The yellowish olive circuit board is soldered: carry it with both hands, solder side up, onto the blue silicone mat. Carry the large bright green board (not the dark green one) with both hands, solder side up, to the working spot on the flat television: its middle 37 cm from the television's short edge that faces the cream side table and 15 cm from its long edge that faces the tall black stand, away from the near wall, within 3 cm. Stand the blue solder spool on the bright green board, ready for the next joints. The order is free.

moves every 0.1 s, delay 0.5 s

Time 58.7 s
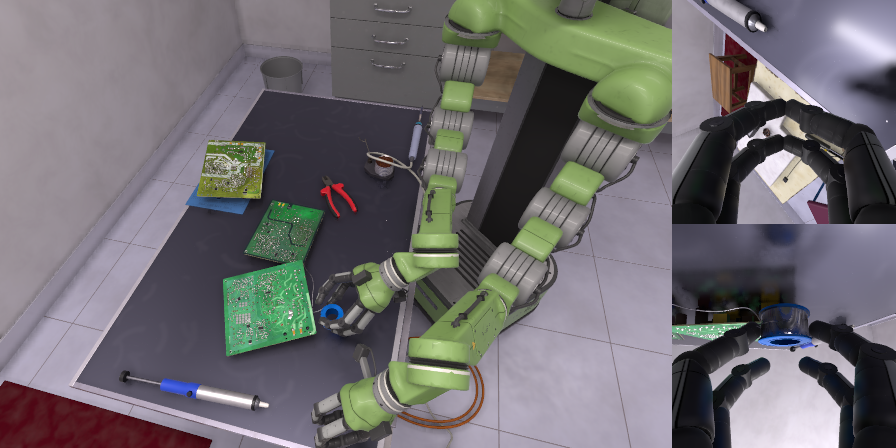C550 R494685345424564487517500402041t519473647i518530647m482521645r482479645e562663426 L493682290437576485575564512000t518507643i518496644m482494643r482506643e581662353

Ri500491498m500501500r500499500 Lt500480488i500527480m500527481r500473481
Lt500488493i500519488m500519489r500482489
Rt500506498 Lt500495497i500510495m500509495r500491496
Ri500490498m500499500r500501500 Lt500502500i500500501m500499500r500501500
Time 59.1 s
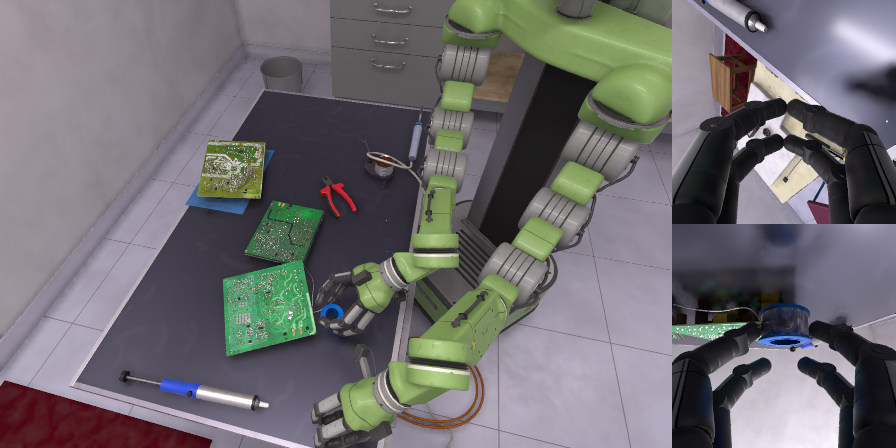C550 R494685345424564487517500402041t519473647i518530647m482520645r482480645e562663426 L493682290437576485575564512000t518507643i518496643m482495643r482506643e581662353

Rt500508499i500489498m500498500r500502500 Lt500505501i500496502m500495502r500505502
Rt500510498i500485497m500495499r500505499 Li500496502
Rm500495499r500505499 Lt500501500i500499500m500499500r500501501
Rt500509497i500487497m500498499r500502499 Lt500487494i500517490m500517491r500483491
Rt500507498i500489498m500502500r500498500 Lt500476487i500531478m500532479r500468479
Ri500490498m500504501r500496501 Lt500477486i500531476m500532477r500468477
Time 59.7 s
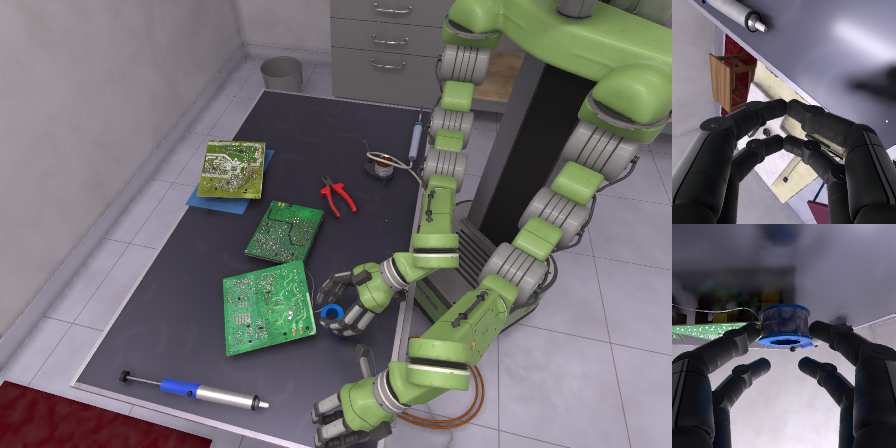C550 R494685345424564487517500402041t519473647i518530647m482520645r482480645e562663426 L493682290437576485575564512000t518510643i518495644m482493643r482507643e581662353

Rt500506499i500491499 Lt500484491i500523485m500522486r500477486
Ri500492499m500503501r500497501 Lt500492496i500514492m500513493r500486493
Rt500505499m500503501r500497501 Lt500499499i500504498m500504498r500496498
Ri500493499 Lt500505502i500495503m500495503r500505503
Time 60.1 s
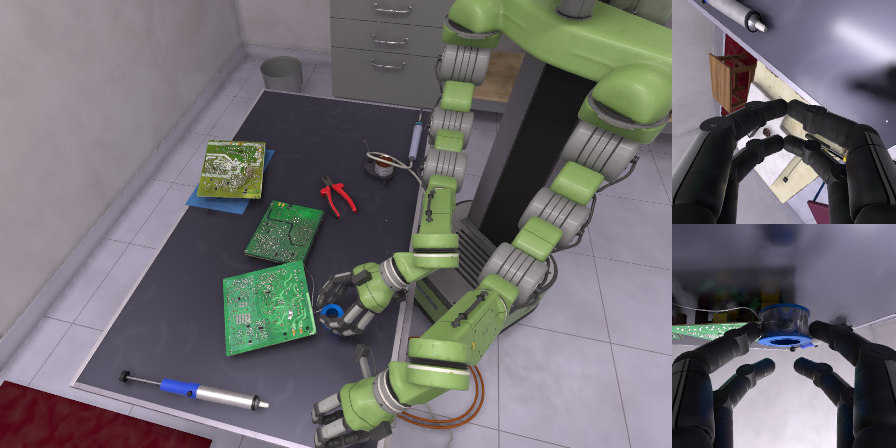C550 R494685345424564487517500402041t519473647i518530647m482517644r482483644e562663426 L493682290437576485575564512000t518507642i518497643m482495642r482505642e581662353

Lr500505502
Rm500501500r500499500
Rm500501500r500499500 Lt500493497i500509495m500509495r500491495
Lt500481491i500526484m500526485r500474485
Rm500501500r500499500 Lt500474485i500535474m500535475r500465476
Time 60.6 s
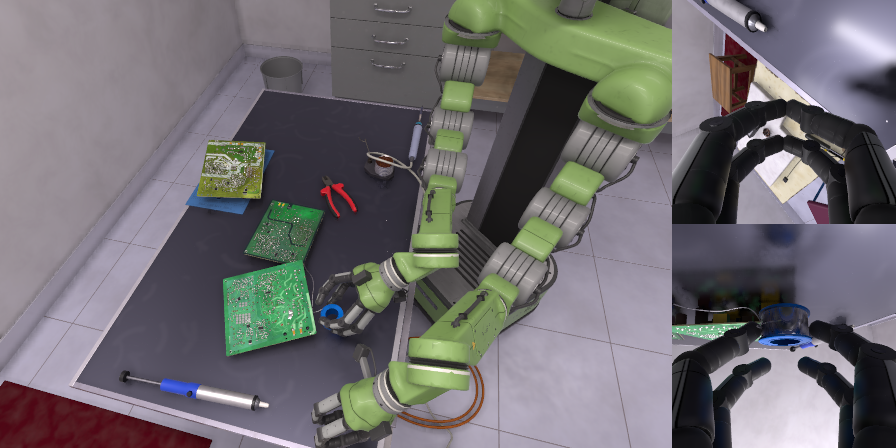C550 R494685345424564487517500402041t519473647i518530648m482522646r482478646e562663426 L493682290437576485575564512000t518508643i518496643m482494642r482506643e581662353

Lt500479487i500530478m500530479r500470480
R498497502 Lt500486492i500522486m500521487r500479488
R491492504500498499500i500492498m500499500r500501500 Lt500493496i500513493m500512494r500488494
R483488506500496498500t500506499i500491498m500498500r500502500 Lt500500499i500503499m500503499r500498500
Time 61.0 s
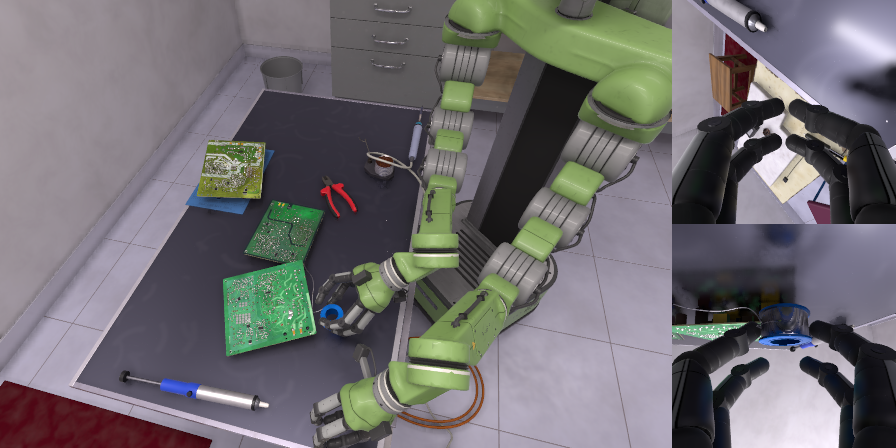C550 R494685345424564487517500402041t519473647i518530648m482523646r482477646e562663426 L493682290437576485575564512000t518508643i518496644m482494643r482506642e581662353

R474488508500495498500 Lt500505501i500496502m500496502r500505502
R466491511500494498500 Lt500504502m500496502
R458494513500492497500i500492499
R453498514500490496500t500505499m500501500r500499500 Lt500492497i500511495m500511495r500489495
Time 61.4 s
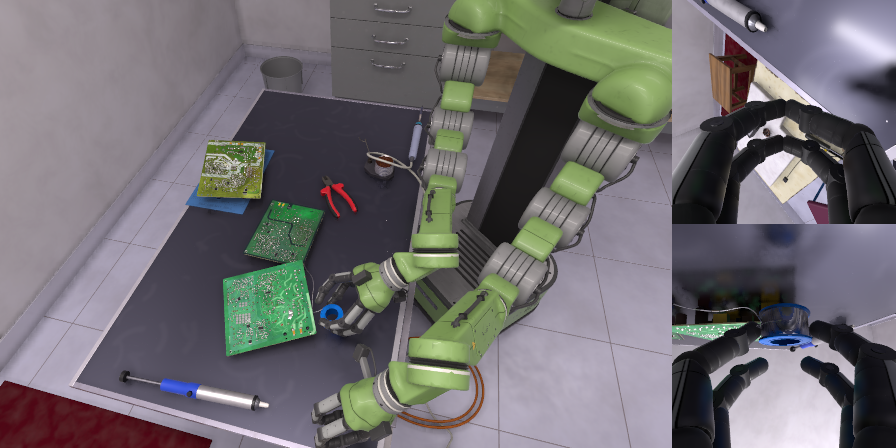C550 R493684345425564487518500402041t519473647i518530648m482524646r482476646e561663426 L493682290437576485575564512000t518506642i518496643m482495642r482505642e581662353

R451501515500490496500i500493499 Lt500480489i500527483m500527483r500473484
R454504514500491497500 Lt500475484i500534474m500534475r500466476
R462507512500492497500m500501500r500499500 Lt500481489i500526482m500526482r500474483
R472511509500493498500 Lt500488494i500517490m500518490r500483491
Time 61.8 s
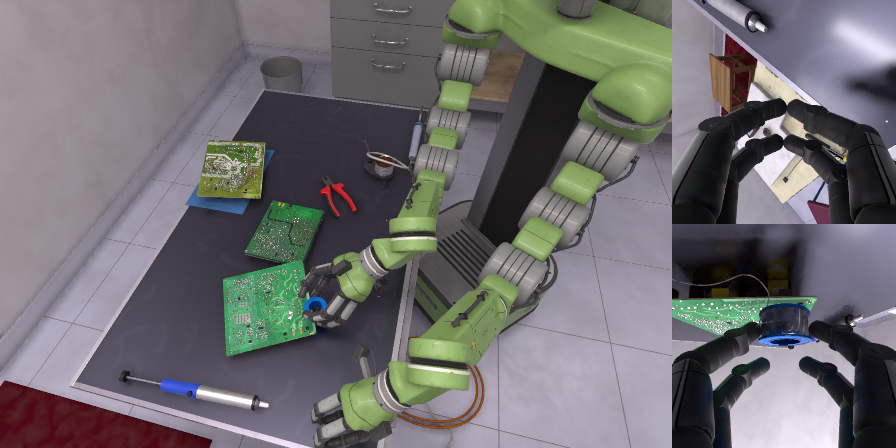C550 R482680348428567481525500403041t519473648i518530648m482522646r482478646e553662429 L493682290437576485575564512002t518511644i518493645m482491644r482509644e581662353

R484514506500496499500r500499500 Lt500495498i500508496m500509496r500492497
R494516503 Lt500502501i500498501m500499501r500502501
R499511502 Lt500504501i500495502m500496502r500505502
R501506501 Lt500504501i500496502m500496501
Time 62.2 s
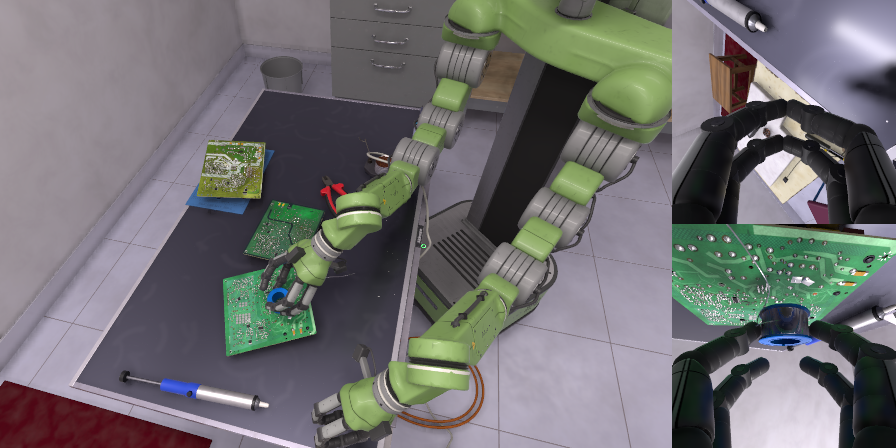C550 R462682354435570472538499407041t519473648i518530648m482523646r482477646e542661433 L493682290437576485576564512000t518507642i518497643m482495642r482504642e581662353

Lt500499500i500502500m500501499r500499500
R501500501 Lt500486494i500520490m500518490r500481490
Rm500501500 Lt500475486i500533477m500532478r500468478
Lt500477486i500531476m500531478r500470478
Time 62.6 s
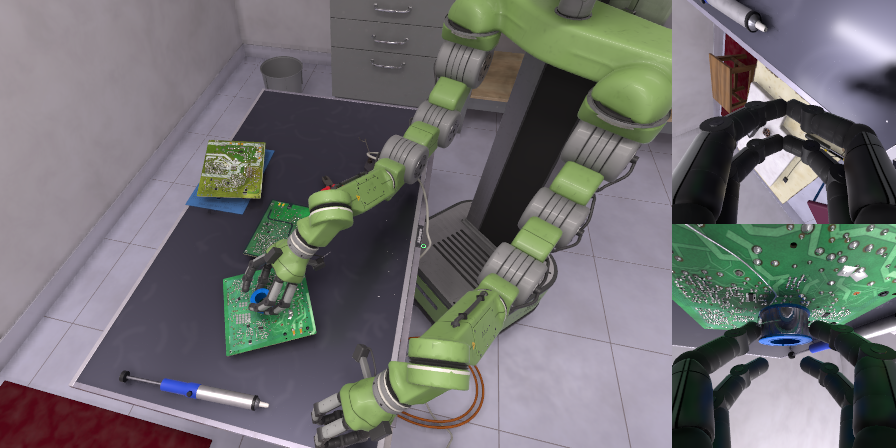C550 R456687355437572470542499409041t519473648i518530648m482523646r482477646e539662435 L493682290437576485575564512000t518508643i518496644m482494643r482506643e581662353

Rt500504499 Lt500485491i500523484m500522486r500478486
Lt500492495i500514492m500512493r500488493
Ri500494499r500499500 Lt500499499i500504498m500503499r500497499
Rt500499499i500498499m500505500r500495500 Lt500504502i500496502m500495503r500505503
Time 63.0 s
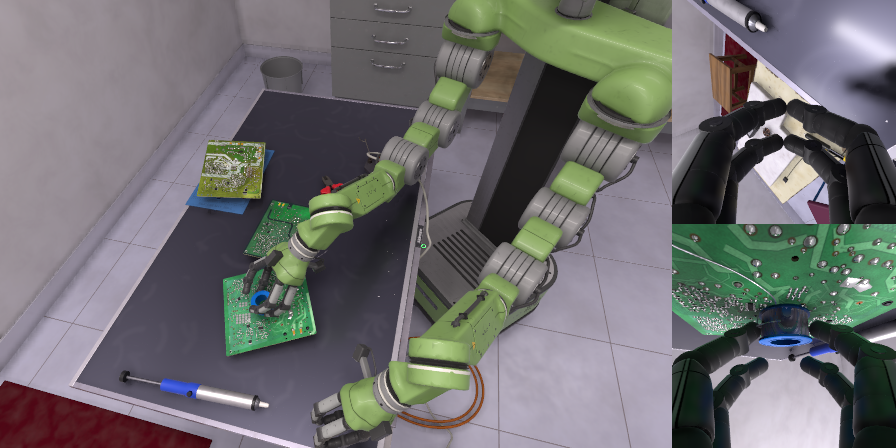C550 R456689355437571470542499409041t519473648i518530648m482523646r482476646e540663435 L493682290437576485575564512000t518507643i518497644m482495642r482505643e581662353

Rt500491499i500506499m500512500r500488500 Lt500504501i500496502r500505502
Rt500487499i500510499m500516500r500484500
Rt500489499i500510499 Lt500494497i500508496m500508496r500492496
Rt500494500 Lt500482491i500524485m500524485r500475486
Lt500474485i500535473m500535474r500464475
Lt500479488i500529479m500528481r500472481
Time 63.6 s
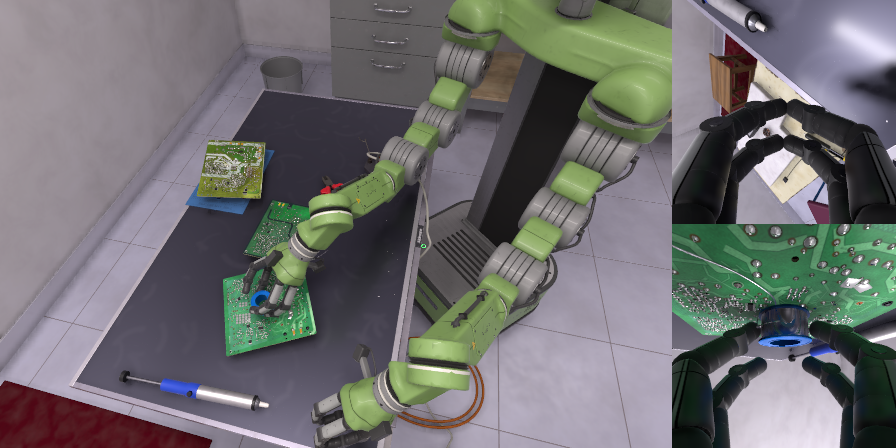C550 R456689355437572470542499409045t519470647i518531647m482529646r482472646e540663435 L493682290437576485575564512000t518510644i518494645m482492644r482509644e581662353

R501498502 Lt500487493i500520488m500520489r500481489
R504494503 Lt500494497i500511494m500511495r500490495
R507489505 Lt500501500i500502499m500501500r500500501
R511483507 Lt500505502i500497502m500496502r500505502
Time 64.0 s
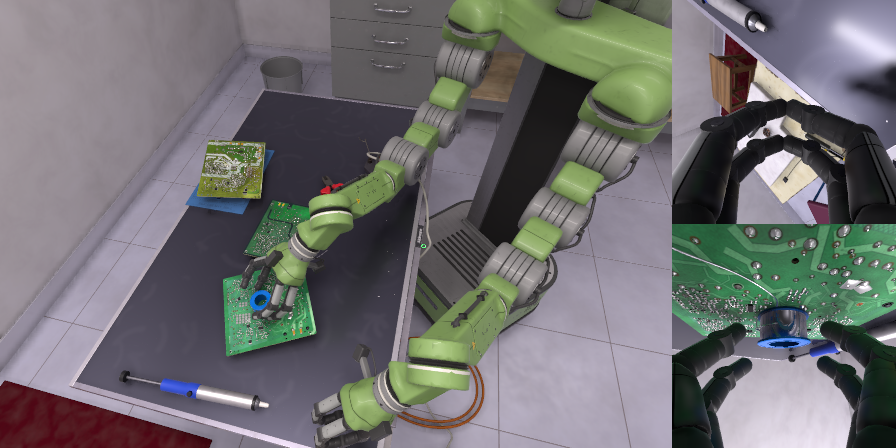C550 R456689355437572470542499409066t519459647i518541646m482540646r482460646e540663435 L493682290437576485575564512000t518506642i518496643m482495642r482504642e581662353

R514478508 Li500497502
R513474507 Lt500502501
R510476506 Lt500488494i500516491m500516492r500484492
R505485503 Lt500477487i500530479m500530480r500469480
Lt500476485i500533474m500533476r500467476
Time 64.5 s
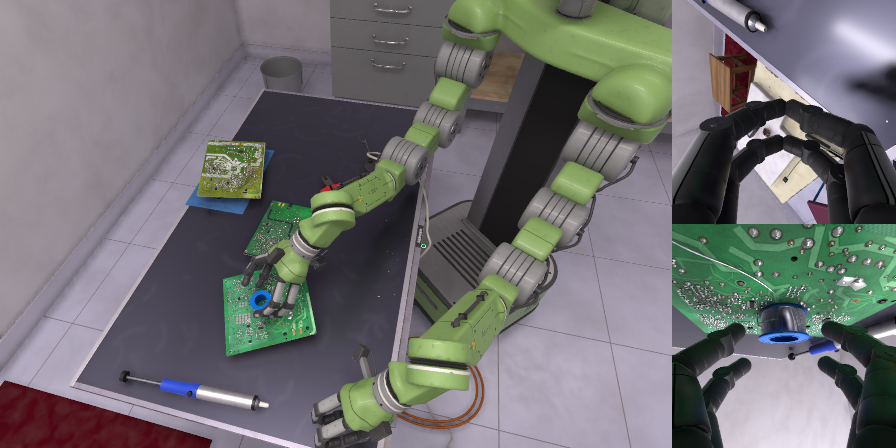C550 R458686356437571469542498409066t519459647i518541646m482541646r482459646e541664436 L493682290437576485575564512000t518508643i518495644m482494643r482506643e581662353

Lt500483491i500524484m500524485r500476485
Lt500491495i500515491m500515492r500486492
Lt500498499i500506498m500506498r500495498
R501499502 Lt500505501i500496502m500496502r500505502
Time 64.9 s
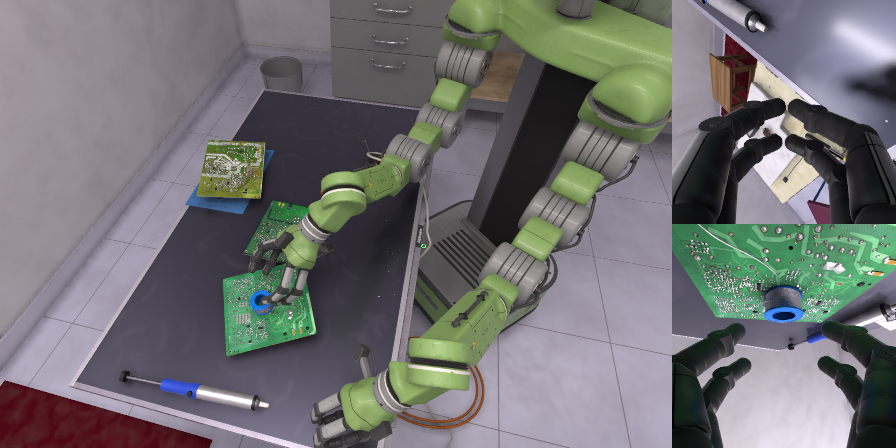C550 R463677359437571469542498409066t519459647i518541646m482541646r482459646e543662436 L493682290437576485575564512000t518507643i518496644m482495643r482506643e581662353

Lt500504501i500496502m500495502
hold
Lt500493498i500509496m500509496r500491496
Lt500481491i500525484m500526485r500475486
Lt500474485i500535474m500535475r500465476
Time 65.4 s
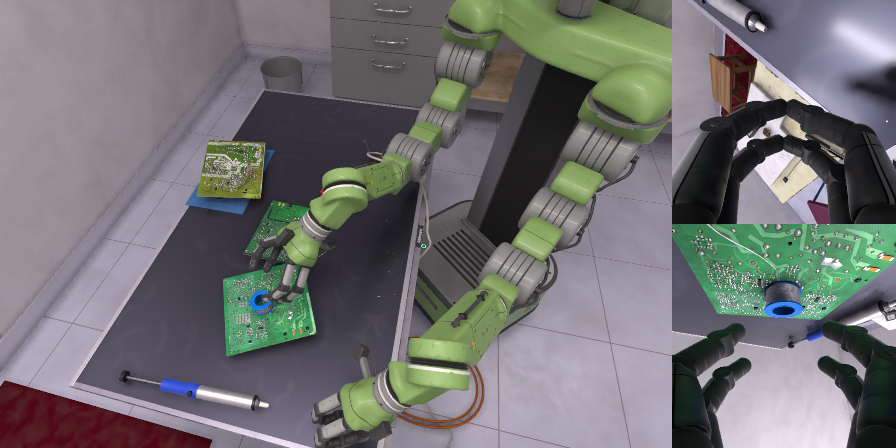C550 R463676359437572470542499409066t519459647i518541646m482541646r482459646e543662436 L493682290437576485575564512000t518509643i518496644m482494643r482507643e581662353

Lt500480488i500528480m500528481r500472482
Lt500488493i500520488m500519489r500481489
Lt500495497i500510495m500510495r500491496
Lt500502500i500501500m500501500r500500501
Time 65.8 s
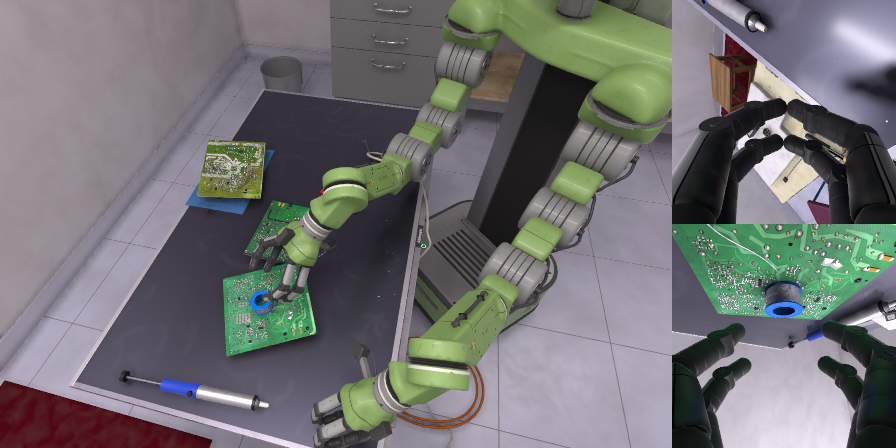C550 R463676359437572470542499409066t519459647i518541646m482541646r482459646e543662436 L493682290437576485575564512000t518507643i518496644m482495643r482505642e581662353

Lt500504501i500496502m500496502r500504502
Lr500504501
Lt500501500i500499500m500499500r500501500
Lt500488494i500517490m500517490r500483490
Lt500477487i500531478m500531479r500469479
Lt500477486i500531476m500532477r500468477
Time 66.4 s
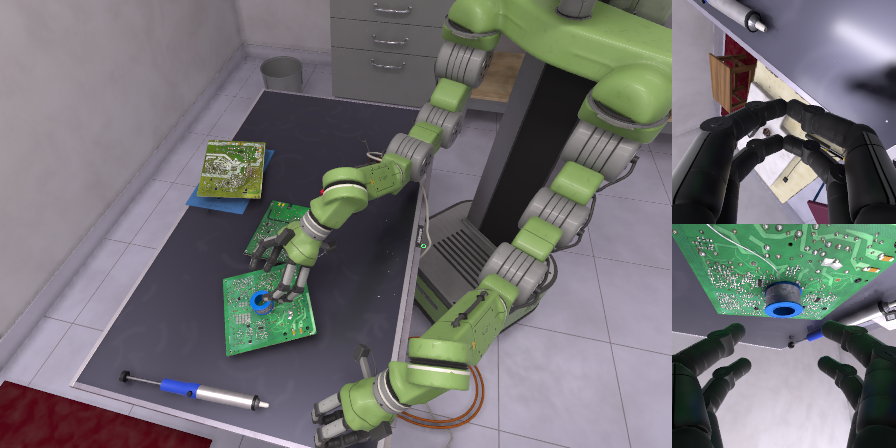C550 R463676359437572470542499409066t519459647i518541646m482541646r482459646e543662436 L493682290437576485575564512000t518509643i518496644m482493644r482506643e581662353

Lt500484491i500523485m500523486r500478486
Lt500492496i500514492m500514493r500487493
Lt500498499i500505498m500505498r500496498
Lt500505502i500496503m500496503r500505503
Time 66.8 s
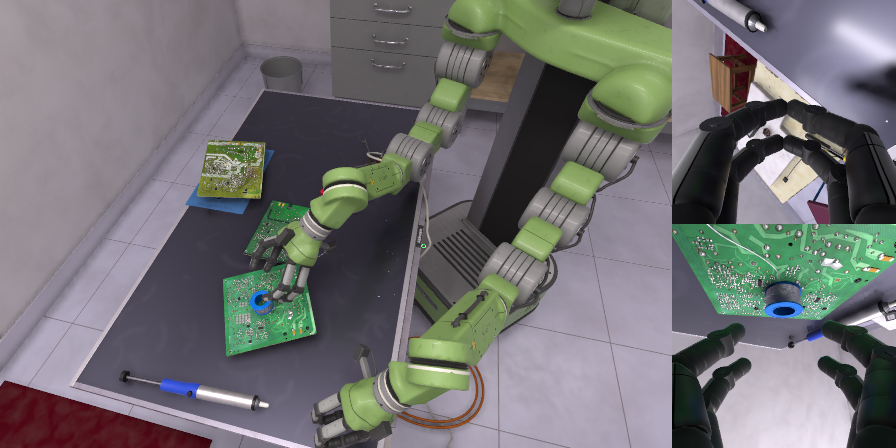C550 R463676359437572470542499409066t519459647i518541646m482541646r482459646e543662436 L493682290437576485575564512000t518507642i518497643m482495642r482505642e581662353

Li500496502m500495502
hold
Lt500493497i500509495m500509495r500491495
Lt500481491i500525485m500526485r500475485
Lt500474484i500534474m500535475r500465475
Lt500478487i500530479m500530480r500470480
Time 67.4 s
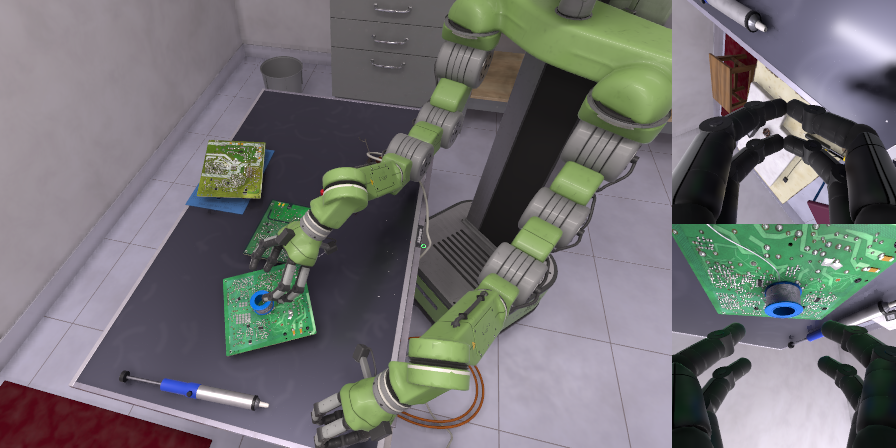C550 R463676359437572470542499409066t519459647i518541646m482541646r482459646e543662436 L493682290437576485575564512001t518510644i518494645m482492644r482508644e581662353

Lt500486492i500522486m500521487r500479487
R500499501t500502500i500498500m500498500r500502500 L500499502t500493496i500513493m500512494r500488494
R498500503498503499500t500508500i500492500m500492500r500508500 L497499505t500500499i500503499m500503499r500497499
R496500506497506498500t500512500i500488500m500488500r500512500 L493498509t500504501i500496502m500496502r500504502
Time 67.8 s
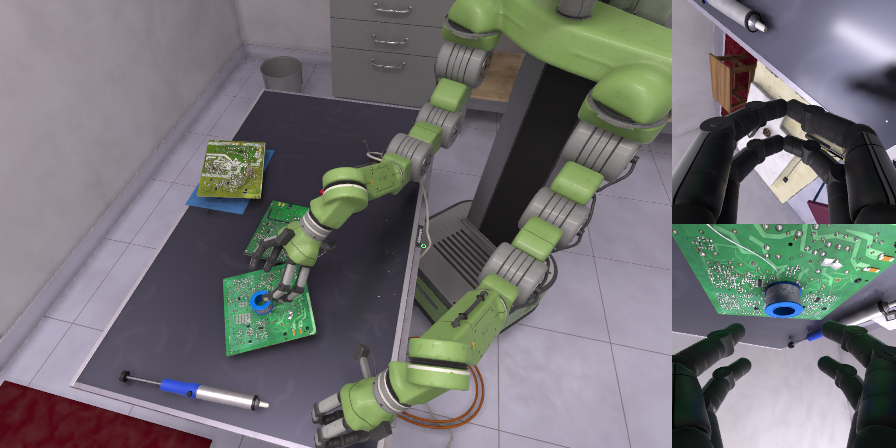C550 R463676359437572470542499409066t519459647i518541646m482541646r482459646e543662436 L493682290437576485575564512000t518506642i518497643m482495642r482505642e581662353

R493501509495510497500t500503500i500496500m500496500r500504500 L489498513t500504501m500496502r500504502
R491501510494513497500t500512497i500482496m500482496r500518496 L487498516
R489502511493515496500t500504500i500497500m500497500r500503500 L485498518t500491496i500512494m500512494r500488494
R489502512493516496500t500508498i500490498m500490498r500510498 L483497519t500479490i500528483m500528483r500472483
R489503513493517495500t500498501i500504502m500504502r500496502 L482498520t500475485i500533475m500534475r500466475
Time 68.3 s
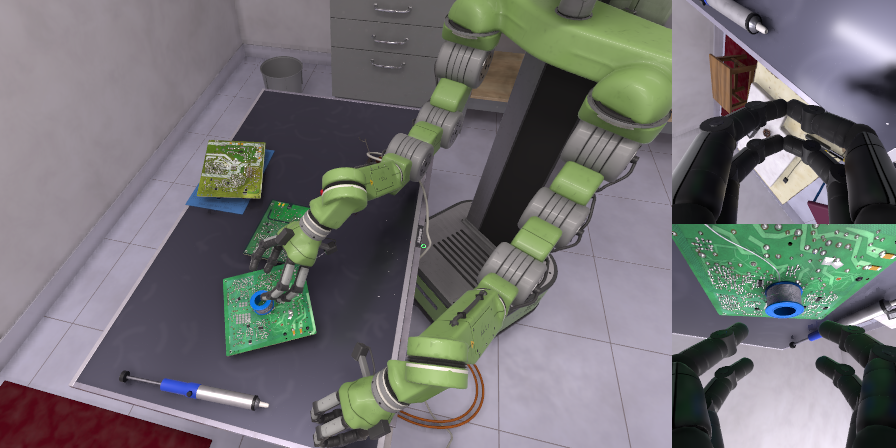C550 R462677359437572471538496408052t519466647i518535646m482534646r482466646e542662436 L491682292437576485575564512000t518509643i518495644m482493643r482507643e580662353

R489503513492517495500t500498501 L482498520t500482490i500525482m500526483r500475483
R488502513492517496500 L482499520t500489494i500517490m500517490r500484490
R488502513493516496500 L482499520t500496498i500508496m500507496r500493496
R489502513493516495500 L482500521t500503501i500498501m500497501r500503501
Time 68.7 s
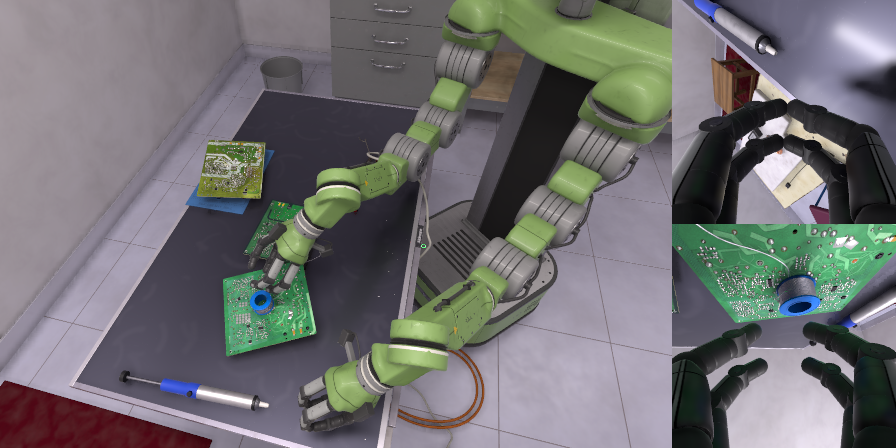C550 R458678364435573477519486403035t519474646i518525645m482525645r482475645e540661436 L485682298437576485576564512000t518507643i518497643m482495643r482505642e577662357

R489503513492517495500 L483501520t500505501i500496502m500495502r500504502
R489502513492517496500 L483502520t500504501i500496502r500504502
R488502513492517496500 L482504520t500497499i500504499m500504499r500496499
R488503513492516495500 L482505520500500500500t500484493i500521488m500521489r500479489
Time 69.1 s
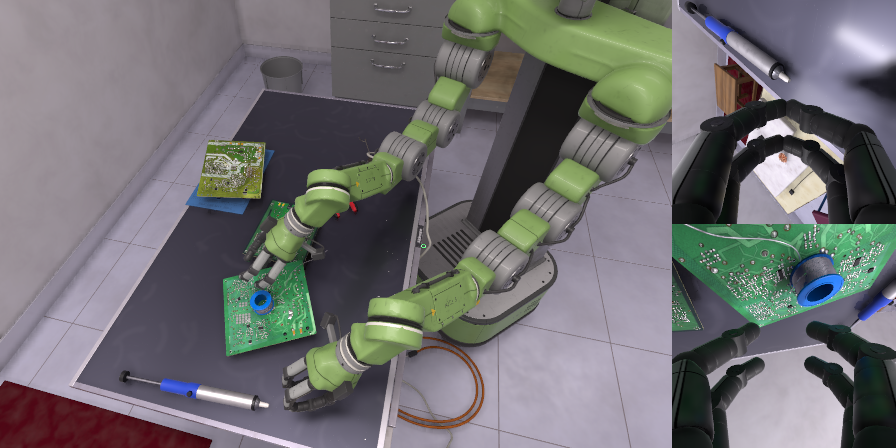C550 R453679369435575485494475403040t519472647i518528647m482528647r482472647e538660436 L478682306437576485576564512000t518507643i518496643m482495643r482506642e573662361

R489503513493516495500 L482507520t500475486i500534476m500534477r500466477
R490502512493515496500 L485508518t500478487i500530478m500531479r500470479
R491501510494513496500 L487508516t500486492i500522486m500522487r500479487
R493501508495510497500 L489506512t500493496i500513492m500513493r500488493
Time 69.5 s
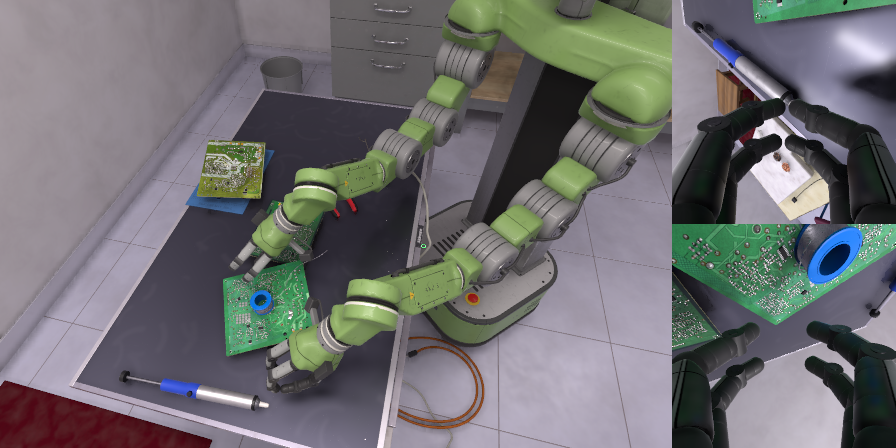C550 R449681373437577491472466410040t519472647i518528647m482528647r482472647e535658436 L471683313437577485576564512002t518511644i518493645m482491644r482509644e571661364

R495500507497508498500 L492505510t500500499i500504499m500503499r500497499
R498500505498505499500 L497502506t500505502i500496502m500496502r500504502
R500499502 L499500503m500496502r500504502
Lm500497501r500503501
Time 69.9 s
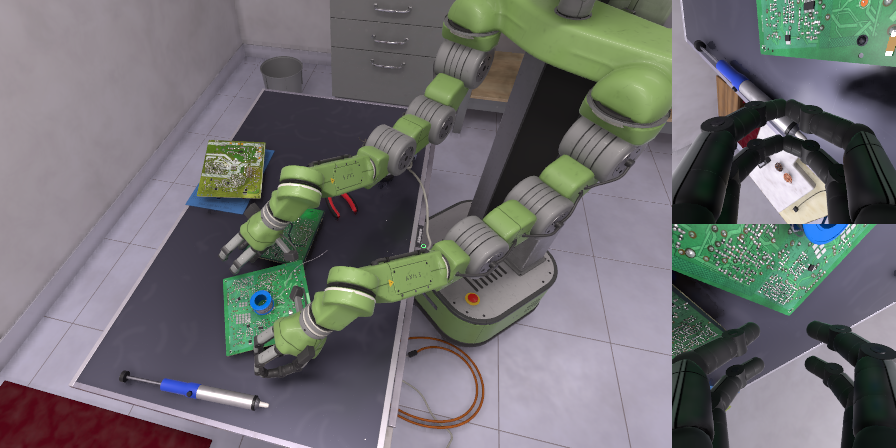C550 R444682379441581497449460424040t519472647i518528647m482528647r482472647e530655436 L464687321438577485576564513000t518506643i518496643m482495643r482505642e566661369

Lt500491496i500513494m500512494r500488494
Lt500479489i500528482m500528483r500472483
Lt500475484i500534474m500534475r500466475
Lt500482490i500525483m500525484r500475484
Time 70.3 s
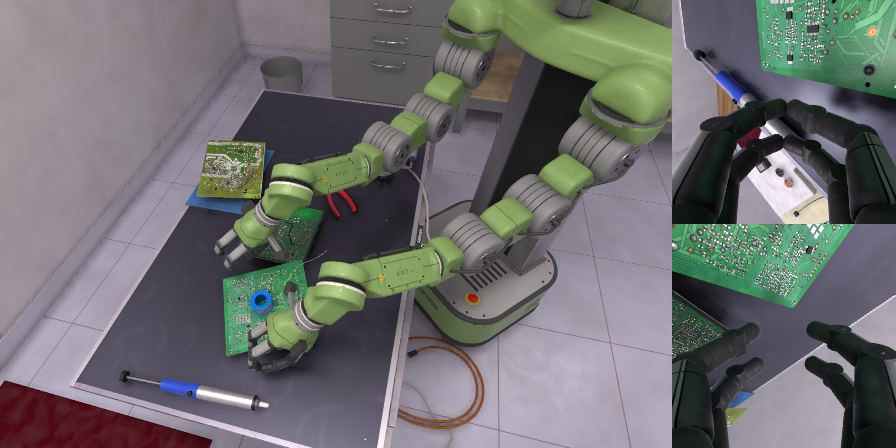C550 R442683380443582498442458430040t519472647i518528647m482528647r482472647e529653436 L461688324438577485576564513001t518511644i518494645m482492644r482508644e565661370

Lt500489494i500516490m500516491r500484491
Lt500497498i500507497m500507497r500494497
Lt500504501i500497501m500497501r500503501
Lt500504501i500496502m500496502r500504502
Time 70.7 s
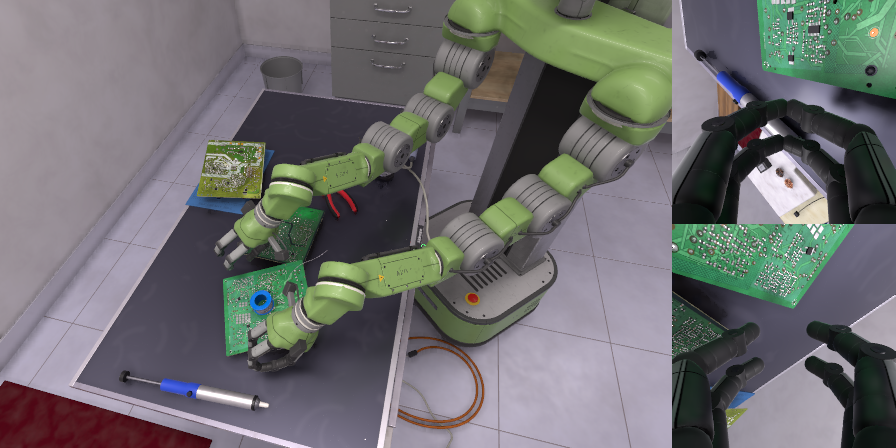C550 R442683380443582498442458430040t519472647i518528647m482528647r482472647e529653436 L461688324438577485576564513000t518507643i518497644m482495643r482505643e565661370

Lt500503501
Lt500494498i500507497m500507497r500493497
Lt500482491i500524485m500524486r500476486
Lt500474485i500535474m500535475r500465475
Lt500479488i500529479m500529480r500471480
Lt500487493i500520487m500520488r500480488
Lt500494497i500511494m500511495r500490495
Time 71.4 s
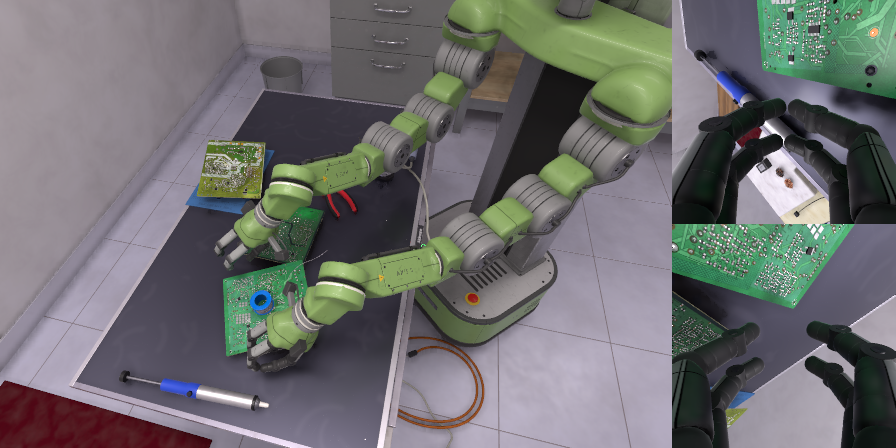C550 R442683380443582498442458430040t519472647i518528647m482528647r482472647e529653436 L461688324438577485576564513002t518511644i518493645m482491645r482509644e565661370

Lt500501500i500502500m500501500r500499500
Lt500505502i500497502m500496502r500504502
Lt500504501i500497501
hold
Lt500489495i500514492m500514492r500486493
Lt500478488i500529481m500529481r500471481
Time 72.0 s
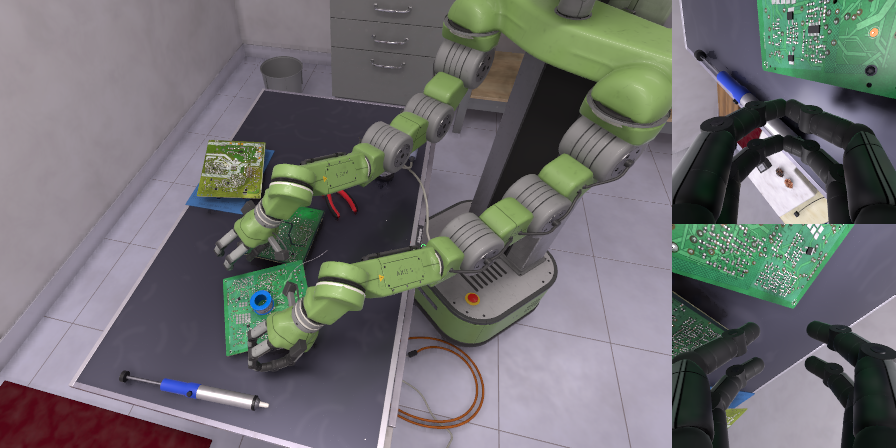C550 R442683380443582498442458430040t519472647i518528647m482528647r482472647e529653436 L461688324438577485576564513000t518507643i518496644m482495643r482506643e565661370

Lt500475485i500533475m500533475r500467475
Lt500483490i500524484m500524484r500476484
Lt500491495i500515491m500515492r500485492
Lt500498499i500506498m500506498r500495498
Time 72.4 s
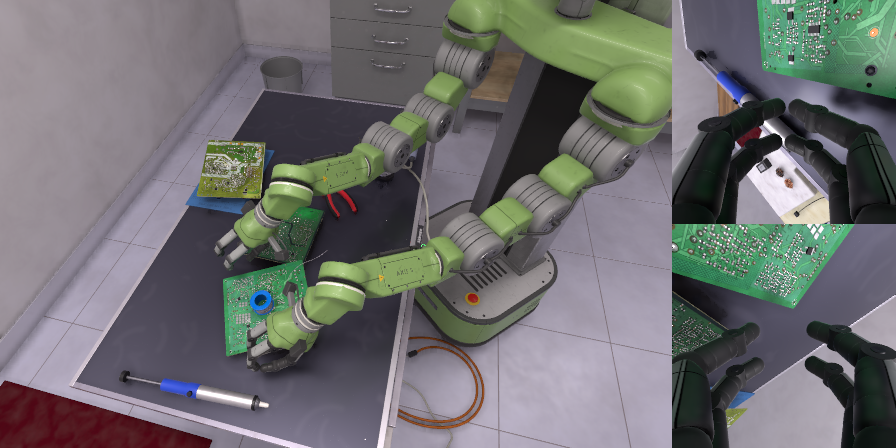C550 R442683380443582498442458430040t519472647i518528647m482528647r482472647e529653436 L461688324438577485576564513000t518509643i518495644m482493644r482507643e565661370

Lt500505501i500496502m500496502r500505502
Lt500504501m500496502
hold
Lt500494498i500507497m500507497r500492497
Lt500482492i500524486m500524486r500476487
Lt500474485i500535474m500535475r500465476
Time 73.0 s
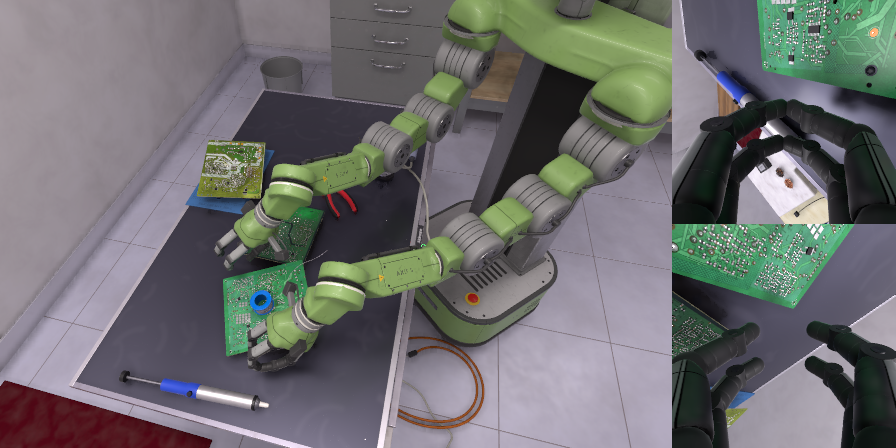C550 R442683380443582498442458430040t519472647i518528647m482528647r482472647e529653436 L461688324438577485576564513000t518509643i518496644m482494643r482507643e565661370

Lt500479488i500529479m500529480r500471481
Lt500487492i500520487m500520488r500480488
Lt500494497i500511494m500511495r500490495
Lt500501500i500502500m500501500r500499500
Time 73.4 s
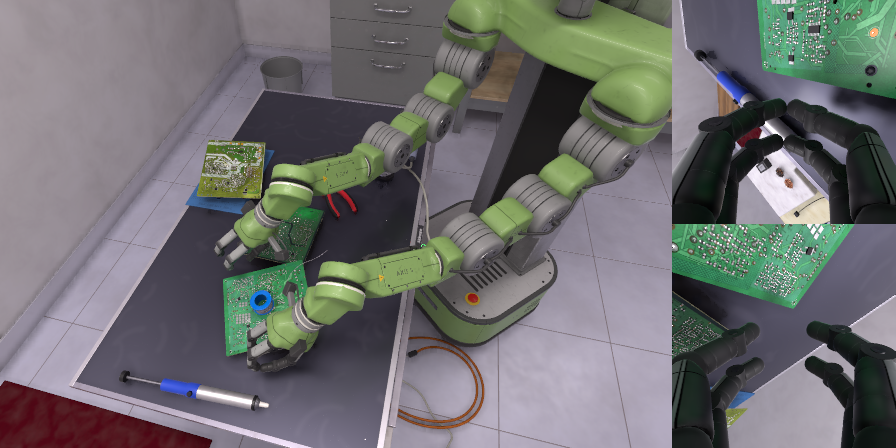C550 R442683380443582498442458430040t519472647i518528647m482528647r482472647e529653436 L461688324438577485576564513000t518507643i518496644m482494643r482505643e565661370

Lt500504501i500496502m500496502r500504502
Lt500504501
Lr500503501
Lt500489495i500516491m500516491r500485492
Lt500477488i500531479m500530480r500470481
Lt500475485i500533475m500533476r500467476
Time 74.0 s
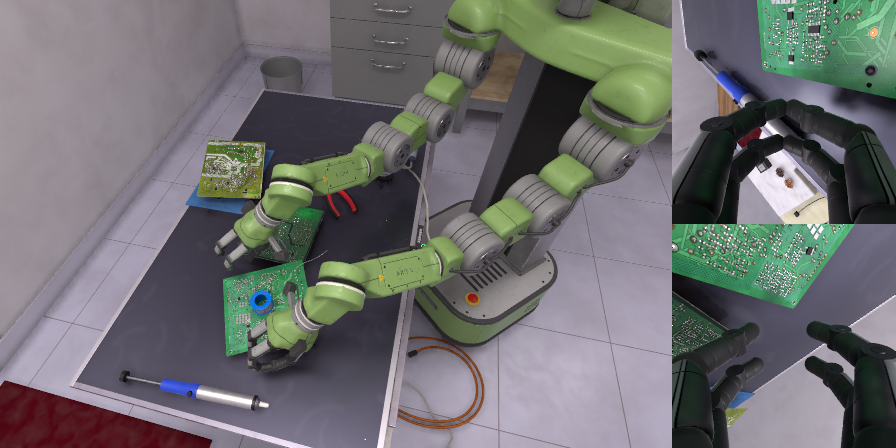C550 R442683380443582498442458430040t519472647i518528647m482528647r482472647e529653436 L461688324438577485576564513000t518509644i518495645m482493644r482507644e565661370

Lt500483491i500524484m500524485r500476485
Lt500491495i500515491m500515492r500485492
Lt500498498i500506497m500506497r500495497
Lt500505501i500496502m500496502r500505502
Li500496502m500496502
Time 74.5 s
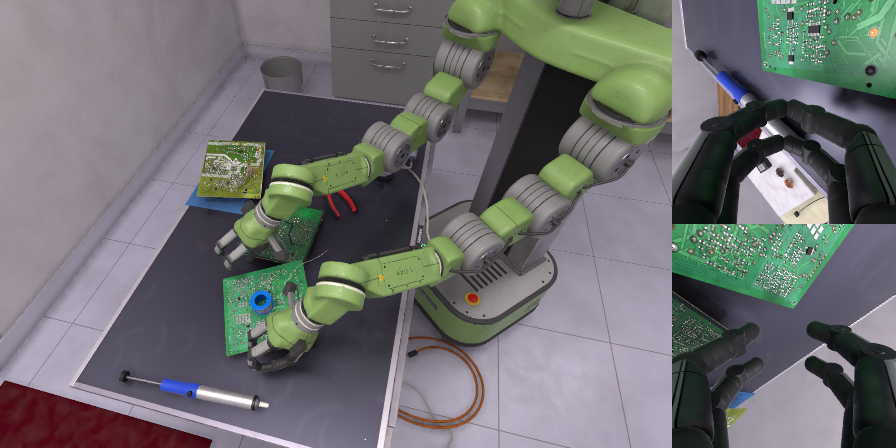C550 R442683380443582498442458430040t519472647i518528647m482528647r482472647e529653436 L461688324438577485576564513000t518506643i518497643m482495642r482505642e565661370

Lt500503501
Lt500491496i500512493m500512494r500488494
Lt500479490i500528482m500528483r500472483
Lt500475485i500533475m500533476r500466476
Lt500482490i500525483m500525483r500475483
Lt500490494i500517490m500517490r500484491
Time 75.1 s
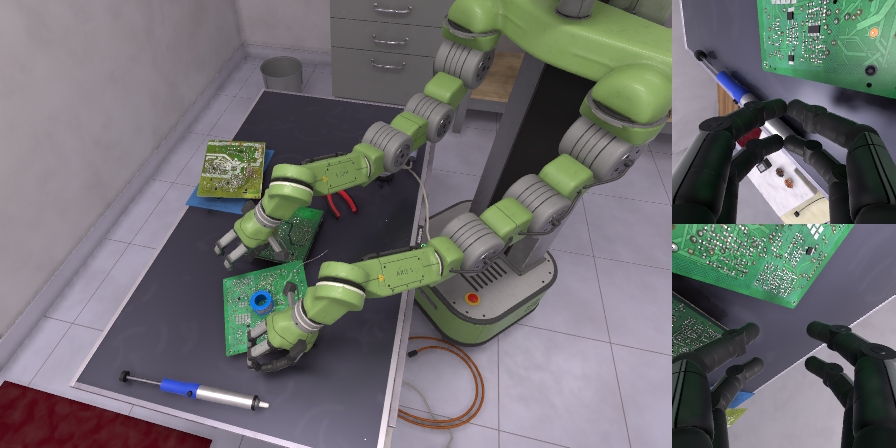C550 R442683380443582498442458430040t519472647i518528647m482528647r482472647e529653436 L461688324438577485576564513001t518511644i518493645m482492644r482509644e565661370

Lt500497498i500508496m500507496r500493497
Lt500504501i500498501m500497501r500503501
Lt500504501i500496502m500495502r500505502
Lt500503501i500496502
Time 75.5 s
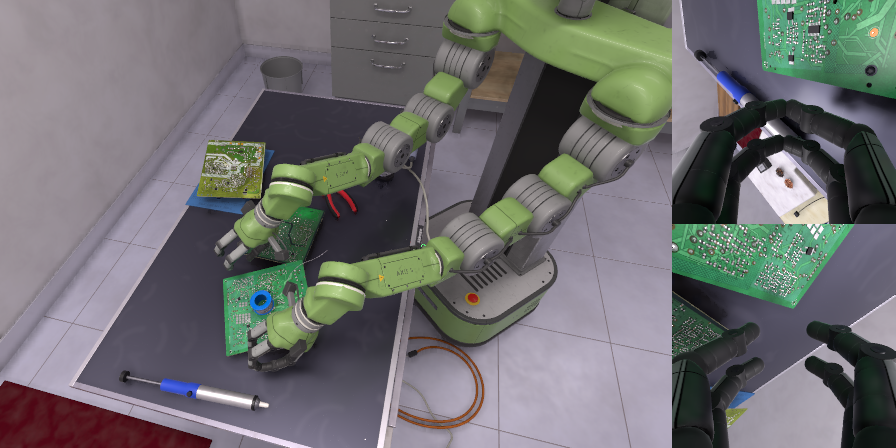C550 R442683380443582498442458430040t519472647i518528647m482528647r482472647e529653436 L461688324438577485576564513000t518507643i518496643m482495643r482505642e565661370

Lt500493497i500510495m500510495r500490495
Lt500481490i500526483m500527484r500474484
Lt500475485i500533475m500535476r500466476
Lt500481489i500526482m500527483r500473483
Lt500489494i500517490m500518490r500482490
Lt500496498i500508496m500508496r500491497
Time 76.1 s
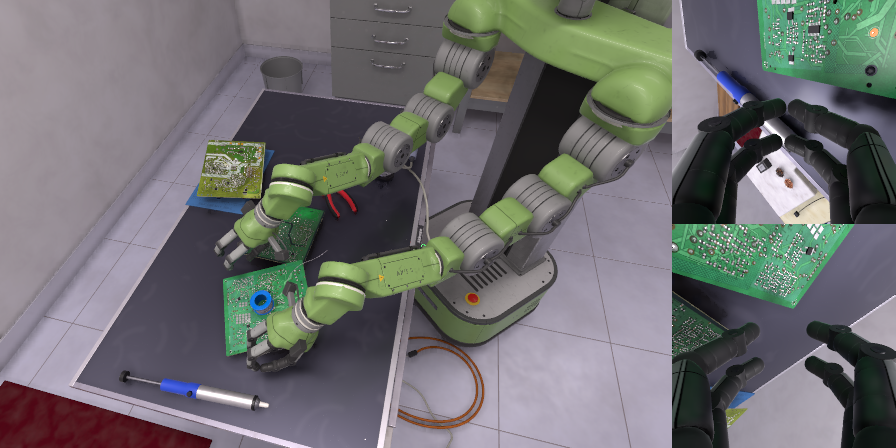C550 R442683380443582498442458430040t519472647i518528647m482528647r482472647e529653436 L461688324438577485576564513002t518511644i518493645m482491644r482509644e565661370

Lt500503501i500498501m500499501r500501501
Lt500505502i500495503m500496502r500504502
hold
Lt500499500i500502500m500501500r500499500
Lt500485493i500520489m500518490r500482490
Lt500475486i500534476m500532478r500468478
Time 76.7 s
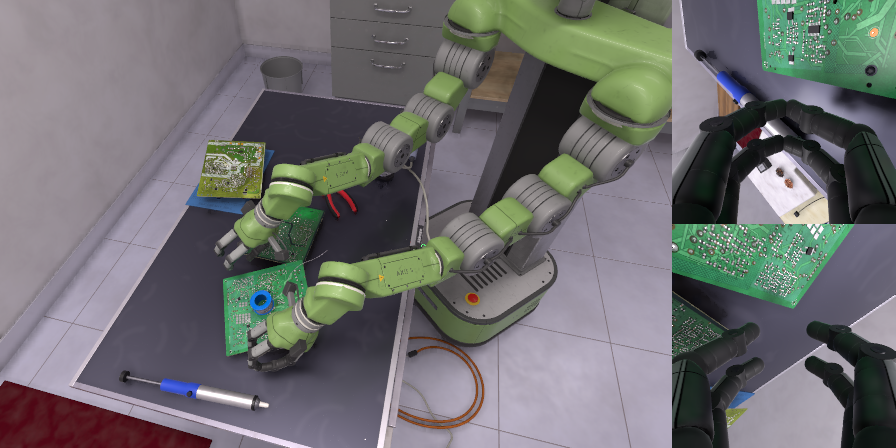C550 R442683380443582498442458430040t519472647i518528647m482528647r482472647e529653436 L461688324438577485576564513000t518507643i518496643m482494643r482506643e565661370

Lt500477487i500531477m500531478r500469478
Lt500485491i500523485m500522486r500478486
Lt500492495i500514492m500513493r500487493
Lt500499499i500504498m500503499r500497499
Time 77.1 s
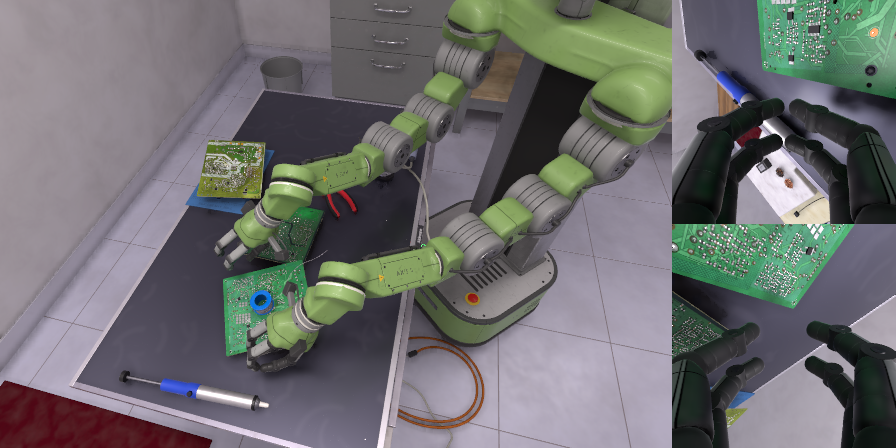C550 R442683380443582498442458430040t519472647i518528647m482528647r482472647e529653436 L461688324438577485576564513000t518510644i518494645m482493644r482507644e565661370

Lt500504501i500496502m500495502r500505502
Lt500504501i500496502
Lt500503501
Lt500492497i500511494m500511495r500489495
Lt500480490i500527483m500527484r500473484
Lt500475485i500534474m500534476r500466476
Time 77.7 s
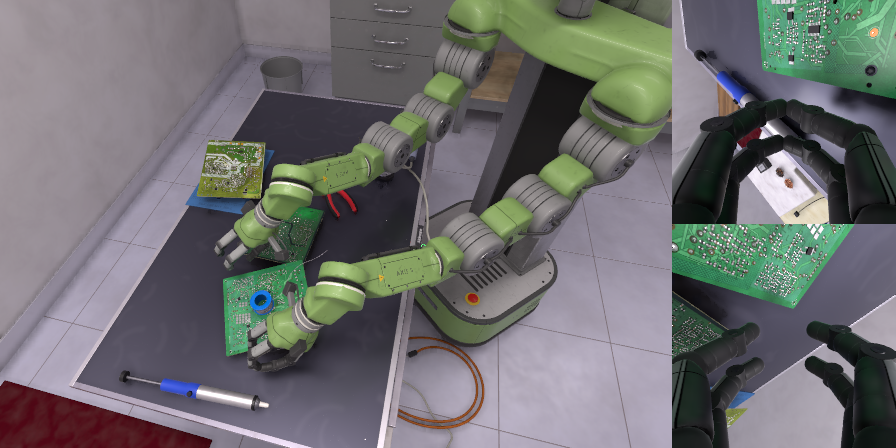C550 R442683380443582498442458430040t519472647i518528647m482528647r482472647e529653436 L461688324438577485576564513000t518508643i518496644m482494643r482506643e565661370

Lt500481489i500526482m500526483r500474483
Lt500489494i500518489m500518490r500483490
Lt500496498i500509496m500508496r500492497
Lt500503501i500499501m500499501r500502501
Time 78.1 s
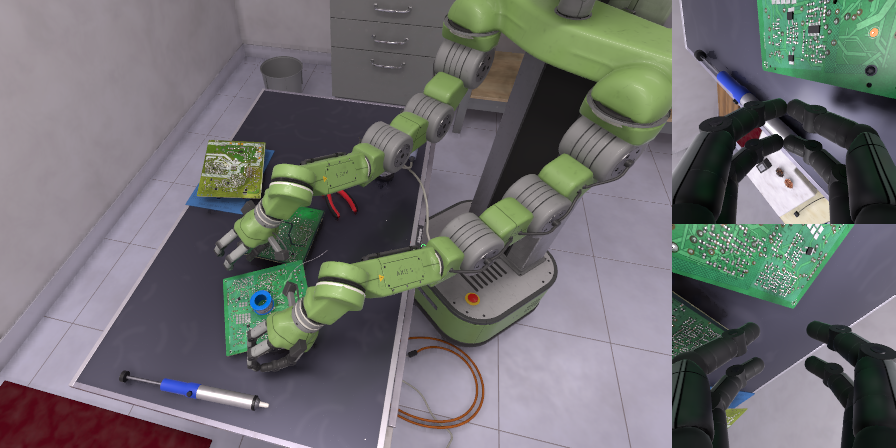C550 R442683380443582498442458430040t519472647i518528647m482528647r482472647e529653436 L461688324438577485576564513000t518507643i518496643m482495643r482505642e565661370

R500503501 L501503501t500505501i500496502m500495502r500505502
R500511501e501498502 L501511501i500496502e498508500
R501518501 L501518501t500498500i500502500m500501500r500499500
R501520501 L501520501t500485494i500519489m500519490r500482490
R501518501 L501518501t500475487i500533477m500533478r500468479
R501515501 L501515501t500477486i500531476m500531478r500470478
R501510499 L500510503t500485491i500523485m500521486r500478487
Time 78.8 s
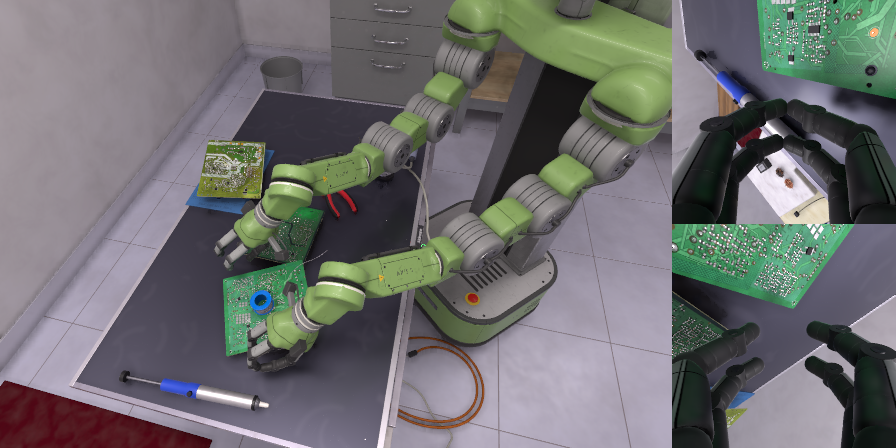C550 R442684380443582498442458430040t519472647i518528647m482528647r482472647e529653436 L461689324438577485576564513001t518511644i518494645m482492644r482508644e565662370

R502505496 L500504505t500492495i500514492m500512493r500488493
R503501494 L499501507t500499499i500505498m500503499r500497499
R503499494 L499499508t500504502i500496502m500495503r500505503
R503497493 L499499509t500504501m500495502
